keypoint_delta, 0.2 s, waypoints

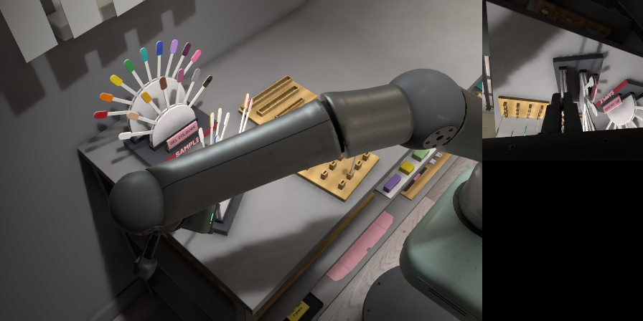R -102 631 428, 17 85 50, -95 0 32, 3. Camera 793, -3 76 65, 100 4 0

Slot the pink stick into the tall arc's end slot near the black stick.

R500502504496500501504500499
